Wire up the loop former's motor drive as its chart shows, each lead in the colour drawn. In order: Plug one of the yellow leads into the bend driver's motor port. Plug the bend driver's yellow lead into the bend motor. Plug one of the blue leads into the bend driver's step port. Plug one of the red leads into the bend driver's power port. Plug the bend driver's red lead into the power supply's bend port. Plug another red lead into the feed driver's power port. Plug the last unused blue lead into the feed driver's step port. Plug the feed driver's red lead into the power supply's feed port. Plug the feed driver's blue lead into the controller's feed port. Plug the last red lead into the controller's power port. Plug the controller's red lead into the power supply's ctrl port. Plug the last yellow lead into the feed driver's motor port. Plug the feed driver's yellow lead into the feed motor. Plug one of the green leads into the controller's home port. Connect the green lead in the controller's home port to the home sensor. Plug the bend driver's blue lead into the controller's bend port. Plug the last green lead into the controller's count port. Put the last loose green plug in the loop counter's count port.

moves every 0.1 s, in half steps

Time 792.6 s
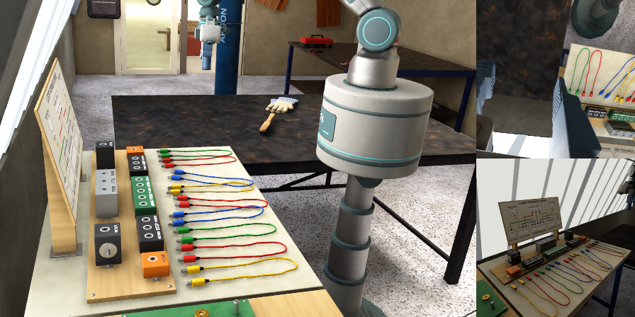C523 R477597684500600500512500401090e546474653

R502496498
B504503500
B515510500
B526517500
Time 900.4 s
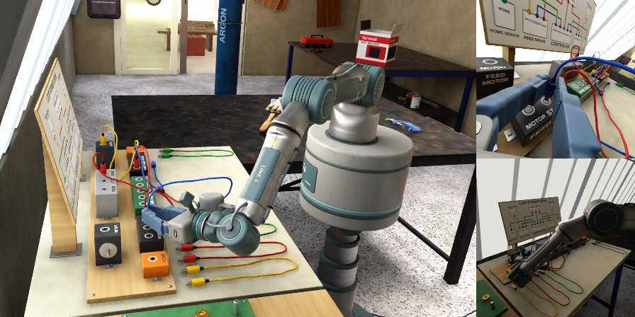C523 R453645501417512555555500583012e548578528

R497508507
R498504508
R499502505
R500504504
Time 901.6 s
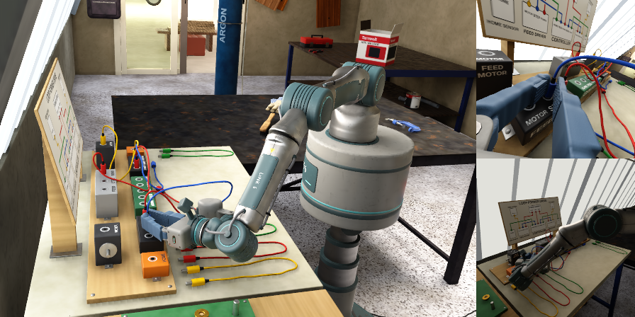C523 R453649501417512555555501583012e547582528

R500518504499500498500
R500514504
hold
hold
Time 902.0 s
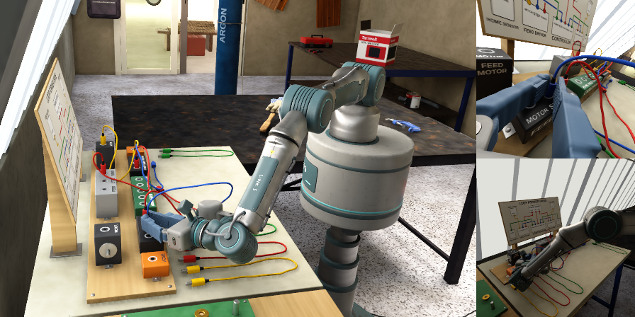C523 R453650501417512555555501583012e547584528

R501506504
R501500504
R501496504
R500494504
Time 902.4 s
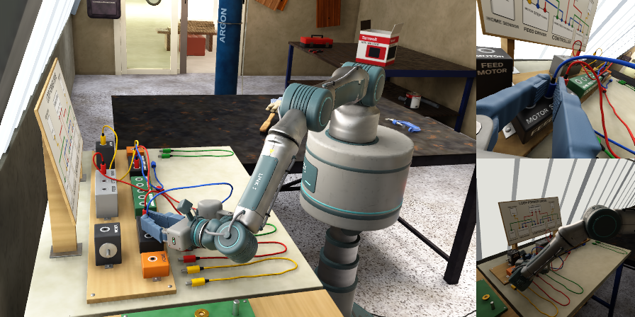C523 R453650501417513555555500583012e547583528

hold
hold
R502496503498500501510
R502498503498500501508
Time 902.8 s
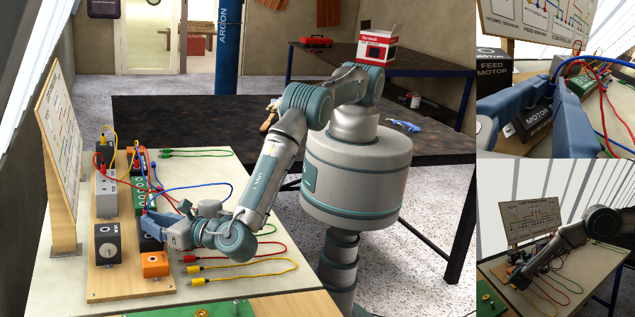C523 R453650501417513555555501583018e547582528

hold
hold
R506496501
R513496498
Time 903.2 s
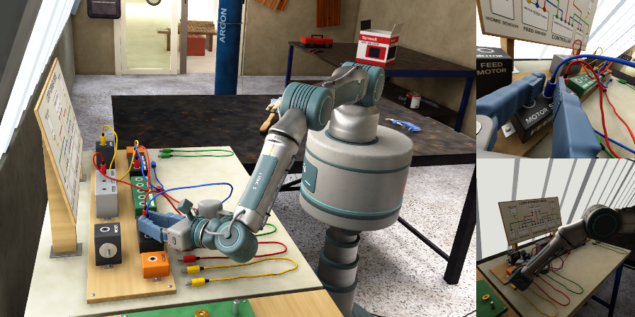C523 R453650501417513555555501583020e547582528

R524494486
R532492476
R540492470
R544492468
